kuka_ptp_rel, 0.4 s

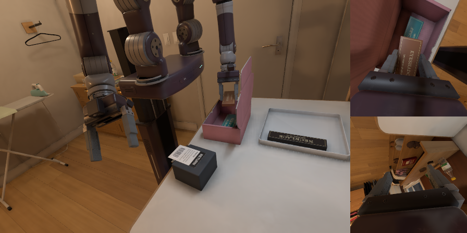R joints 91 -3 43 129 -52 -39 32, 163 -511 268, 48 -53 -70, 86 44 26, 94. L joints -12 -2 74 106 108 21 5, 275 66 129, 8 -36 -93, -98 -18 -1, 55. Torso joints 865. Base. Camera 479 -696 502, -50 72 -48, 86 47 -18

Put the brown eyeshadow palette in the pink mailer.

R: PTP_REL {A1 0.08, A2 -0.09, A3 0.00, A4 0.11, A5 -0.06, A6 -0.05, A7 -0.03}
L: PTP_REL {A1 -13.42, A2 8.93, A3 -6.32, A4 -5.59, A5 -2.30, A6 -1.06, A7 6.77}
L: GRIP(45.2)
